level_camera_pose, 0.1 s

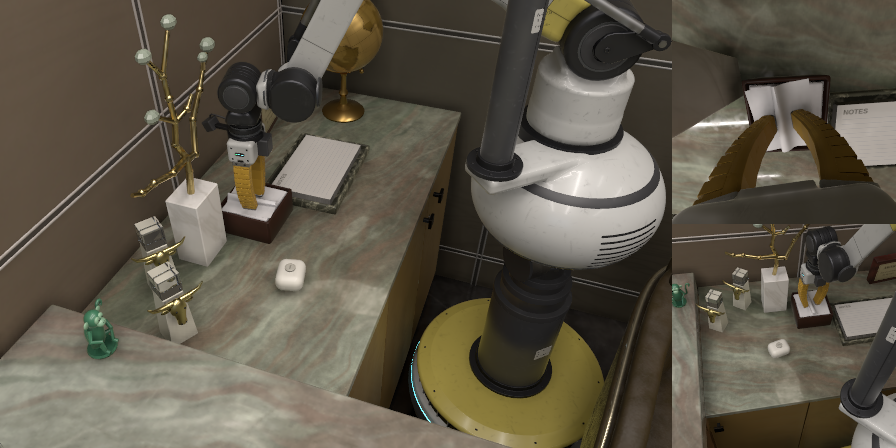R -173 799 990, 0 100 0, 21 0 98, 24. Camera 862, 0 66 75, 100 0 0
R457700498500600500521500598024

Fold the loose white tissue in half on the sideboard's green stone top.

R457700498500600500521500598018
